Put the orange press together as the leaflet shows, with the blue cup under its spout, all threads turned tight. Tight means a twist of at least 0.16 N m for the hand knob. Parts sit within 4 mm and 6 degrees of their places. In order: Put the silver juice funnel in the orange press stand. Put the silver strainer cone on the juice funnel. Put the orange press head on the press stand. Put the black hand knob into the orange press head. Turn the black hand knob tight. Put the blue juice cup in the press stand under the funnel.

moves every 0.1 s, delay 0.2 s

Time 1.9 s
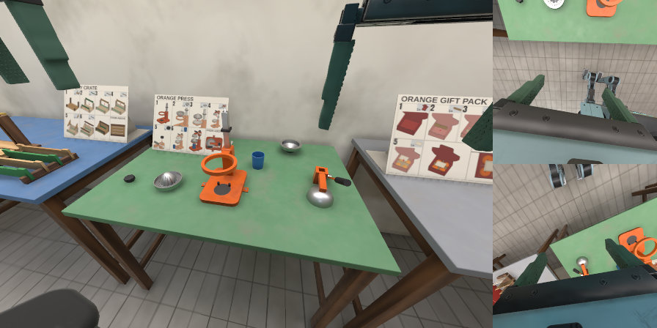C534 R534518286500600500407500538110e588495242 L431510308500600500593500463110e384483255

hold
B503500502
B511501509
B523503517
B534505525
B544506533
B551508539
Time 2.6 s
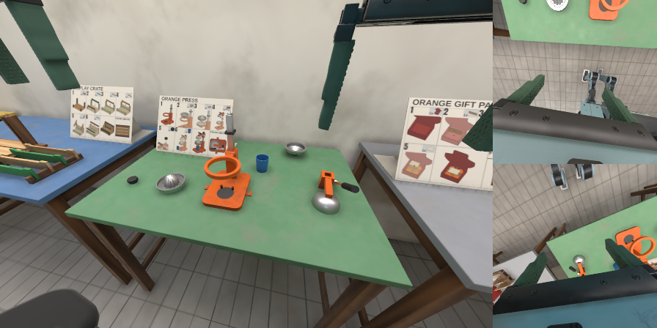C534 R534518286500600500407500538110e588496239 L431510308500600500593500463110e384484254

B557509544
B561509547
B564510548
B564510548
B562510547
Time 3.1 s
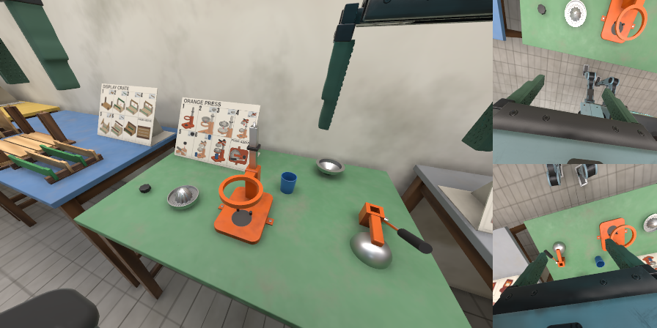C534 R534518286500600500407500538110e587495236 L431510308500600500593500463110e384484253

B558509545
B552508540
B544507534
B536505527
B526503520
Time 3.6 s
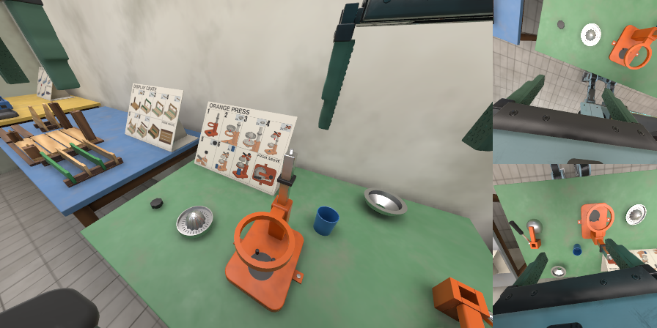C534 R534519286500600499407500538110e587495241 L431510308500600500593500463110e383483254

B514502512
hold
hold
hold
hold
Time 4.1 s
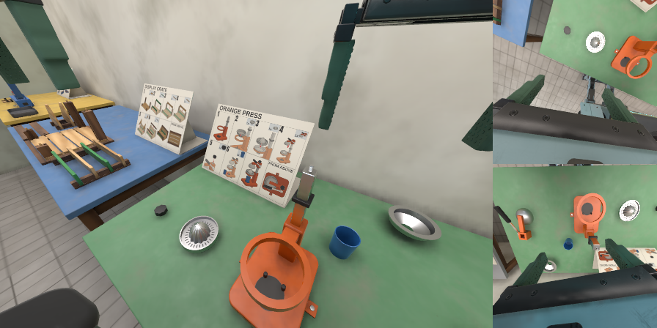C534 R534518286500600500407500538110e588495242 L431510308500600500593500463110e384484255

hold
hold
hold
hold
hold
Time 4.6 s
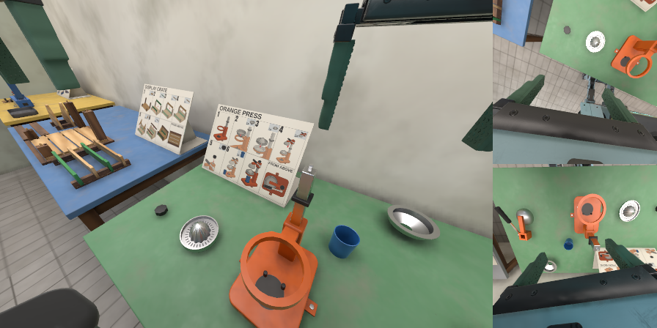C534 R534518286500600500407500538110e588495242 L431510308500600500593500463110e384483255

R508507503500505500492
R517514506500511500477
R527523510500517500500
R534529513500521500474
R538532514500524500500
R540533515500525500480e524516491
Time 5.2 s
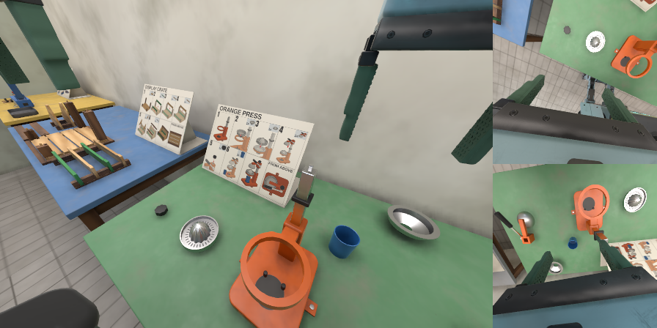C534 R541524289500600500414500552087e593498241 L431510308500600500593500463110e384483255

R540534515500525500500e521514491
R540534515500525500483
R540534515501526499500
R540534515501526499495
R540534515500525500500
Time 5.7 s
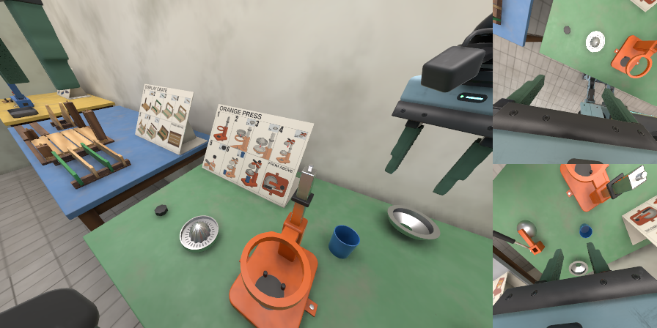C534 R565545298499600499452500588039e607509236 L431510308500600500593500463110e384483255

R540534515500525500500
R540534515500525500500
R540534515501525500500e508513498
R540534514501525499500
R540533514501525499500
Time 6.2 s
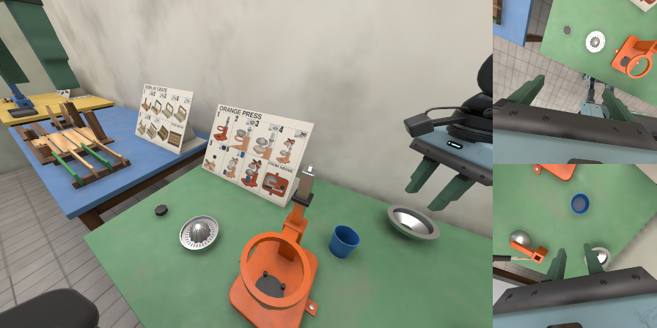C534 R587564306499600499499501600034e613519235 L431510308500600500593500463110e384483254

R540534515500525500500
R538535515500525500500
R531537513501520499500
R523538509501514499500
R512531505500508500500
